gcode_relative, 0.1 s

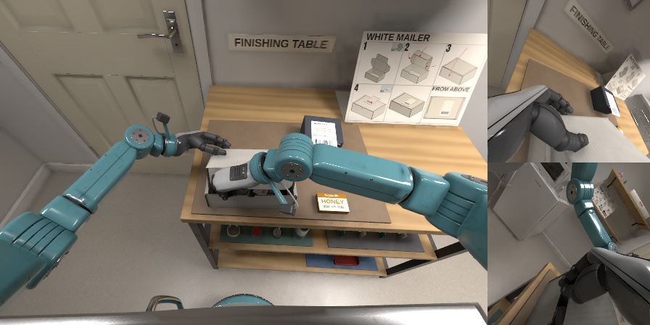R 386 35 906, 16 16 -97, 3 98 17, 0, tips 13 42 122, 22 49 125, 3 49 125. L 529 46 908, -29 -93 -21, -85 15 50, 50, tips 21 -14 125, 21 -77 125, 5 -83 125. Base. Camera 123 -2 1407, 58 -1 -81, -2 -100 0

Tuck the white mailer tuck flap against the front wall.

T1 G91 G1 X-1.2 Y0.2 Z0.1 A0.0 B-0.3 C0.0 S0.0
T2 G91 G1 X-1.6 Y-0.2 Z-1.6 A-0.4 B-3.5 C0.1 S33.9
T2 M100 (thumb) 0.0 1.6 -0.3
